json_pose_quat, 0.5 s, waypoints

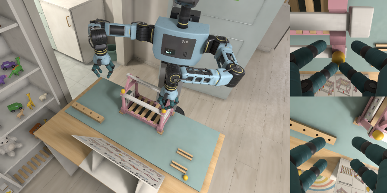R 422 -354 319, 0 0 -100, -15 99 0, 35, tips 19 -25 131, 19 26 131, -19 25 131, -19 -25 131. L 471 15 238, 0 -1 -100, 27 96 -1, 32, tips 19 24 131, 19 -24 131, -19 -8 131, -19 8 131. Base. Camera 1089 28 961, -66 -14 -74, -26 96 5
{"right": {"position": [0.422, -0.354, 0.319], "rotation": [0.001, 0.075, -0.997, 0.001], "gripper": 0.035, "thumb": [0.019, -0.025, 0.131], "index": [0.019, 0.026, 0.131], "middle": [-0.019, 0.025, 0.131], "ring": [-0.019, -0.025, 0.131]}, "left": {"position": [0.471, 0.015, 0.238], "rotation": [0.000, 0.134, 0.991, -0.005], "gripper": 0.032, "thumb": [0.019, 0.024, 0.131], "index": [0.019, -0.024, 0.131], "middle": [-0.019, -0.008, 0.131], "ring": [-0.019, 0.008, 0.131]}, "base": [0.000, 0.000, 0.000]}

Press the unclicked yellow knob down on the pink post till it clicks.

{"right": {"position": [0.421, -0.354, 0.320], "rotation": [0.001, 0.075, -0.997, 0.002], "index": [0.019, 0.025, 0.131], "middle": [-0.019, 0.026, 0.131], "ring": [-0.019, -0.026, 0.131]}, "left": {"position": [0.470, 0.015, 0.227]}}
